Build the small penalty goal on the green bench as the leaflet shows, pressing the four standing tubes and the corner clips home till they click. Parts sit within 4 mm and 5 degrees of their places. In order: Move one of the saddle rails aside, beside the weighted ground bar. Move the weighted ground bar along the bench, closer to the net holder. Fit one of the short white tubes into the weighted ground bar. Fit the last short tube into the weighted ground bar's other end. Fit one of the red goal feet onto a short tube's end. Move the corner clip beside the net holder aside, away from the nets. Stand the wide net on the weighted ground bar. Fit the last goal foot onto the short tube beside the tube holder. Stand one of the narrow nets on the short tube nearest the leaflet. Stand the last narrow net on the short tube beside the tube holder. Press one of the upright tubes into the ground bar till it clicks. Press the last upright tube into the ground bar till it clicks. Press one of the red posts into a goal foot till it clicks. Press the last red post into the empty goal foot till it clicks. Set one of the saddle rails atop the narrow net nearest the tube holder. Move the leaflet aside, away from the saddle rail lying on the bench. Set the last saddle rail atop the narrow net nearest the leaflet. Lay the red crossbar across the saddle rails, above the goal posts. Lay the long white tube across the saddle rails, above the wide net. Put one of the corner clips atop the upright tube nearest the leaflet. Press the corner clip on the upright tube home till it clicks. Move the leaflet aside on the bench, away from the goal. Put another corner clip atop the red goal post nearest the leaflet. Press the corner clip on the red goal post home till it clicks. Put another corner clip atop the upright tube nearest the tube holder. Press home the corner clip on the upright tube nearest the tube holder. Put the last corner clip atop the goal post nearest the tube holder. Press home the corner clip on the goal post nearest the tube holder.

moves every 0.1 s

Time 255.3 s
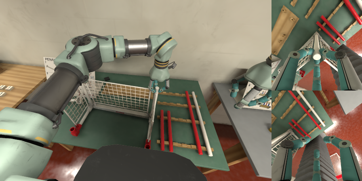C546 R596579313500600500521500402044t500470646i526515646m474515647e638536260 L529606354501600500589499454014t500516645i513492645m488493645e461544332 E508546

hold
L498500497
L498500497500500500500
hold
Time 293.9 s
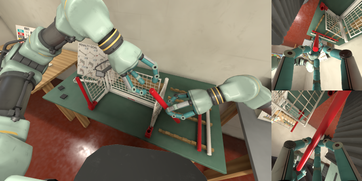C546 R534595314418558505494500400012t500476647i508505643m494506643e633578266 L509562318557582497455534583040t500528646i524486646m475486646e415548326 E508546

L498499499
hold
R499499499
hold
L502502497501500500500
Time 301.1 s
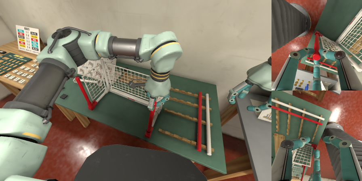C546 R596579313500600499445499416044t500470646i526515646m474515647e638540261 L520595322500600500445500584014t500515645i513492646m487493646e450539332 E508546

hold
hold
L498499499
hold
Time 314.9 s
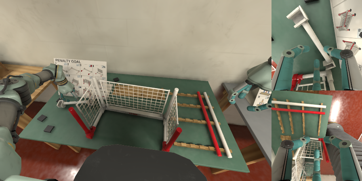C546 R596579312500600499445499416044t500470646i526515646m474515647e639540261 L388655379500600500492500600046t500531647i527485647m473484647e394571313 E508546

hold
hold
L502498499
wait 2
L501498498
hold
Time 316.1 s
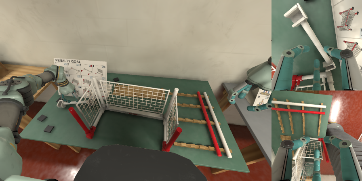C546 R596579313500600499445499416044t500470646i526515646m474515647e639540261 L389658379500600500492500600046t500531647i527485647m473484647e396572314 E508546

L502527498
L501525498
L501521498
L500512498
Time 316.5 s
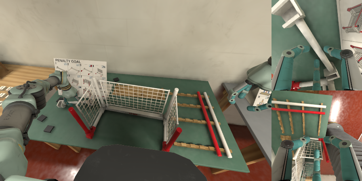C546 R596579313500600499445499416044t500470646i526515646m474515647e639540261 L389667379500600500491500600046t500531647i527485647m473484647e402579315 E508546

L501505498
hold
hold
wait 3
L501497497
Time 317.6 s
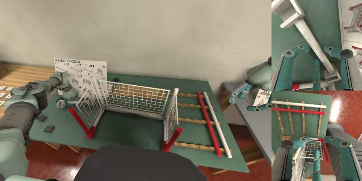C546 R596579313500600499445499416044t500470646i526515646m474515647e639540261 L389668379500600500491500600046t500531647i527485647m473484647e403581316 E508546

L501498498
hold
Lt500495500i496503500m505503500
hold
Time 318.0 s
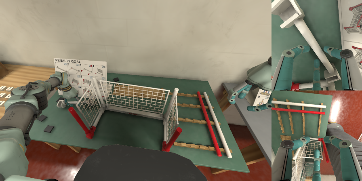C546 R596579313500600499445499416044t500470646i526515646m474515647e639540261 L389668379500600500491500600044t500530647i526485647m474485647e403581316 E508546

Lt500495500i496503500
Lt500495500i495502500m505503500
Lt500495500i495502500m505503500
Lt500495500i495502500m505503500
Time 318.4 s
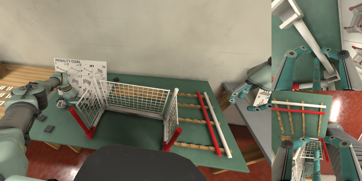C546 R596579313500600499445499416044t500470646i526515646m474515647e639540261 L389668379500600500491500600031t500523647i521488647m480488647e403581316 E508546

Lt500500499i495503500m505503500
Li495503500m500500499
Lt500500499i495504499
Li495504499
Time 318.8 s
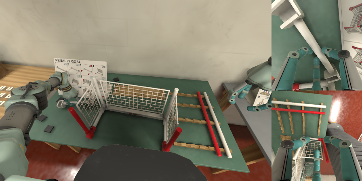C546 R596579313500600499445499416044t500470646i526515646m474515647e639540261 L389668379500600500491500600027t500525646i516490647m481489646e403581316 E508546

Lt500500501i495504499m499500500
Li495504499
Li494504499
Lt500499499
Li494504499
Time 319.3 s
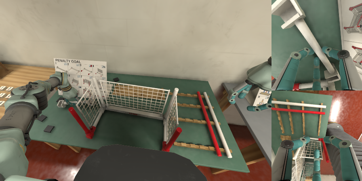C546 R596579313500600499445499416044t500470646i526515646m474515647e639540261 L389668379500600500491500600026t500526648i512492648m481489646e403581316 E508546

Li494505499
Li494505499
Li494505499
Lt500496499i495505497m503502499
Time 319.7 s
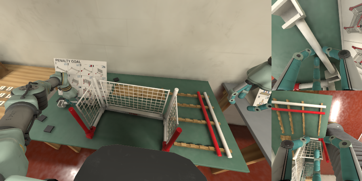C546 R596579313500600499445499416044t500470646i526515646m474515647e639540261 L389668379500600500491500600024t500527647i509493648m481489646e403581316 E508546

Lt500490497i489508493m509506496
Lt500486495i484511488m515509493
Lt500485494i484512488m514508493
Lt500485494i485514489
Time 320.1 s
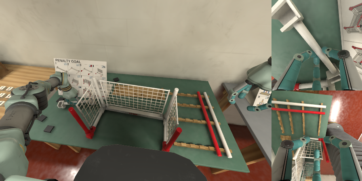C546 R596579313500600499445499416044t500470646i526515646m474515647e639540261 L389668379500600500491500600013t500525647i503493645m490494643e403581316 E508546

Lt500484494i489513491m506505497
hold
Lt500485494i490514491
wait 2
L501486497
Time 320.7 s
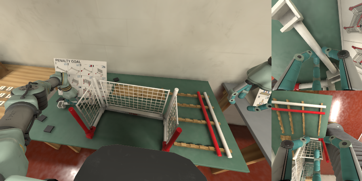C546 R596579313500600499445499416044t500470646i526515646m474515647e639540261 L389668379500600500491500600013t500524647i503493646m490494643e403581316 E508546

L502472497500501500500i491515491m506506496
L504451496500505500500
L508437495500510500500
L511427494500514500500i492516491
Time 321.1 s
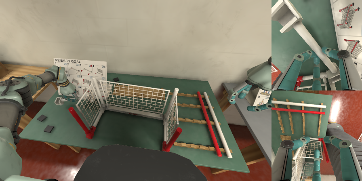C546 R596579312500600499445499416044t500470646i526515646m474515647e639540261 L390655379500600500497500600013t500524647i502493646m490494643e393570312 E508546

L513424494500517500500
L513423494500518499500
L513423494500518499500
L513423494499518500500
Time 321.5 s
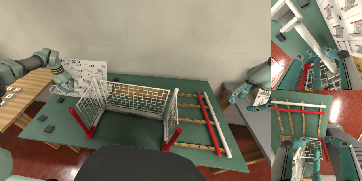C546 R596579313500600499445499416044t500470646i526515646m474515647e639540261 L394628377500600501518499598013t500525647i503493646m490494643e385554308 E508546

L514424494499518500500t500484493i493517491m505505497
L517424493499519500500
L522427491500519500500
L534434487500521500500
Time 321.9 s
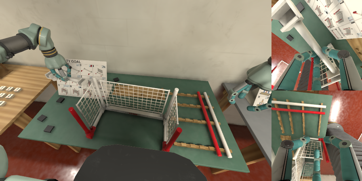C546 R596579313500600499445499416044t500470646i526515646m474515647e639540261 L400602375500600500539500592013t500525647i503494646m490494643e384540305 E508546

L546445482500522500500
L558460478499522500500
L566475476499520500500i494517492m504505498
L570488474499519500500e516488511
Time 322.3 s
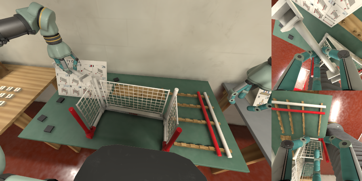C546 R596579313500600499445499416044t500470646i526515646m474515647e639540261 L418587369500600500562500579013t500525647i503494646m490495643e386532305 E508546

L572495474500518500500e519491514
L572498473500518500500
L572498473500518499500
L572498473499518499500
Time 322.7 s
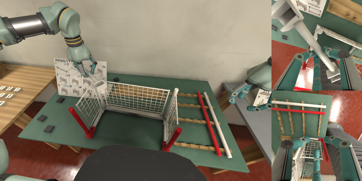C546 R596579313500600499445499416044t500470646i526515646m474515647e639540261 L444586360499600500578500563013t500525647i503494646m490495643e393529310 E508546

L572499473499517499500
L572499473500517500500m503505497
L571499473500518499500
L570498474500518499500
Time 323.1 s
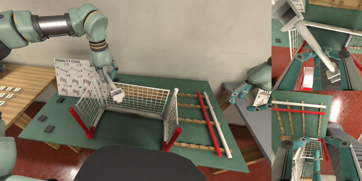C546 R596579313500600499445499416044t500470646i526515646m474515647e639540261 L469586351499600500590501545013t500525647i503494646m490495643e407527319 E508546

L569498474500517499500
L568498474500517500500
L567497475500517500500
L566496476500517499500t500483492m502505498
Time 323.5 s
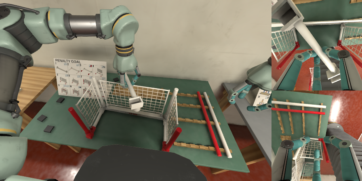C546 R596579313500600499445499416044t500470646i526515646m474515647e639540261 L494586342499600500597501525013t500525647i503494646m490495643e426525325 E508546

L564496476500516499500
L563496476500516499500
L562496476500516499500
L561495477500515499500
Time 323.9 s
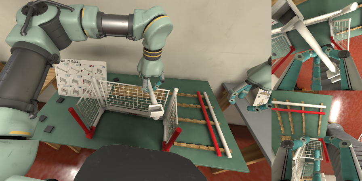C546 R596579312500600499445499416044t500470646i526515646m474515647e639540261 L517585334499600500600501505013t500525647i503494646m490495643e447523328 E508546

L561495477500515499500
L561496477500515500500
L558499478500515500500
L544509483500511499500
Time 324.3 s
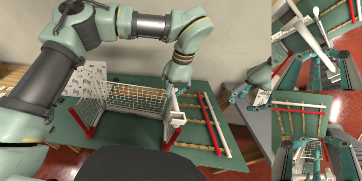C546 R596579313500600499445499416044t500470646i526515646m474515647e638540261 L539584326499600500599501486013t500525647i503494646m490495643e469522325 E508546

L526518489500507499500
L510517495t500482492i494516493m501506498
hold
hold
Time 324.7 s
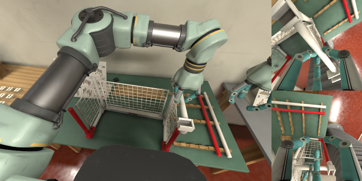C546 R595579313500600499445499416044t500470646i526515646m474515647e638540261 L546589324499600500598500480013t500525647i503494646m489495643e475526324 E508546

L498499498
hold
hold
L498499500500503499500
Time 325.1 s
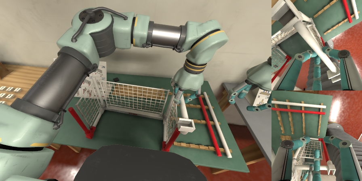C546 R595579313500600499445499416044t500470646i526515646m474515647e638540261 L546590324500600500598500480013t500525647i503494646m489495643e476526324 E508546

L496501502500505498500
L495502504500507497500
L495502504500507497500
L497501502500505498500
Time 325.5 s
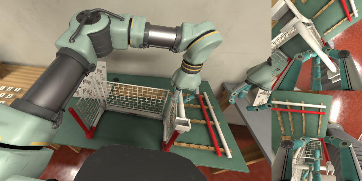C546 R595579313500600499445499416044t500470646i526515646m474515647e638540261 L545591325502600500596498473013t500525647i503494646m489495643e473527325 E508546

hold
hold
hold
hold
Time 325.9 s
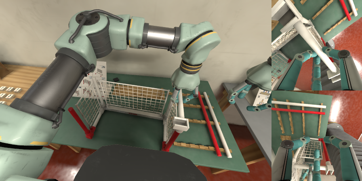C546 R596579313500600499445499416044t500470646i526515646m474515647e638540261 L545591325503600500596497471013t500525647i503494646m489495643e473527325 E508546

L498498499
hold
L497498499
L496499500
hold
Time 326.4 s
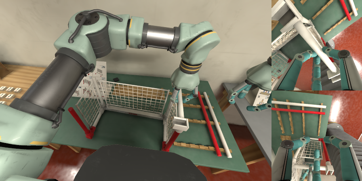C546 R595579313500600499445499416044t500470646i526515646m474515647e638540261 L545591325503600499596497471013t500525647i503494646m489495643e472527325 E508546

hold
hold
L499500499499500499500
L499502499
L499504499
